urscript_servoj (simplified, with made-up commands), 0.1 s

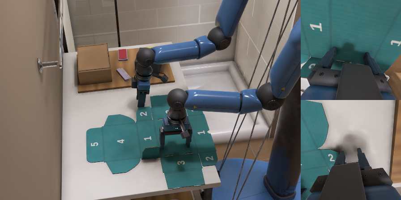R joints -3 11 84 -2 -87 13, 533 -200 876, 14 -2 -99, -18 -98 0, 40. L joints -19 9 85 0 -92 -81, 475 78 866, 3 0 -100, -98 18 -3, 88. Torso joints 792. Base. Camera 867 1162 2057, -20 -74 -64, -96 29 -3
right: servoj([-0.0486, 0.1883, 1.4670, -0.0303, -1.5213, 0.2267])
right: rq_move(146)
left: servoj([-0.3383, 0.1563, 1.4847, -0.0062, -1.6114, -1.4092])
left: rq_move(16)
set_torso([0.792])
set_base([0.000, 0.000, 0.0000])

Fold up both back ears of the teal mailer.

right: servoj([-0.0608, 0.1976, 1.4402, -0.0318, -1.5056, 0.2388])
left: servoj([-0.3392, 0.1551, 1.4547, -0.0078, -1.5743, -1.4078])
set_base([0.000, 0.000, -0.0001])
